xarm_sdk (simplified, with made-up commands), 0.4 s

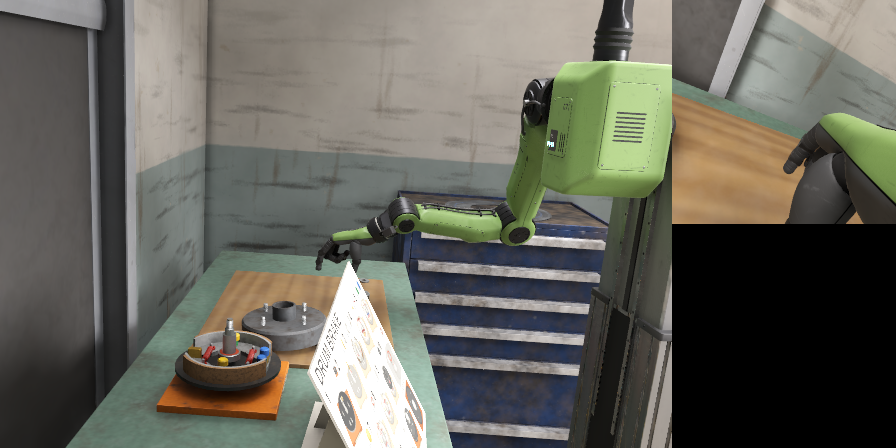R 499 -332 917, 30 0 -95, 86 -43 27, 43, tips 15 6 124, 15 86 126, 6 43 75, -10 40 66. Base. Camera 671 1155 1380, -11 -97 -22, -99 10 6
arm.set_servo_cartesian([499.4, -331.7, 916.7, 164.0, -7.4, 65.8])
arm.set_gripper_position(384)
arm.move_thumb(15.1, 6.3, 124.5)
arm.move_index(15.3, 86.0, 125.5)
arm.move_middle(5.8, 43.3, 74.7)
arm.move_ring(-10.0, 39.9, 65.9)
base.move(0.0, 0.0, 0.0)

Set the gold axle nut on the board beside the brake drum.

arm.set_servo_cartesian([466.0, -409.0, 903.6, 175.0, -4.1, 41.4])
arm.set_gripper_position(179)
arm.move_thumb(15.0, 22.6, 124.7)
arm.move_index(15.3, 71.2, 125.5)
arm.move_middle(6.0, 43.2, 75.4)
arm.move_ring(-10.0, 39.9, 65.7)
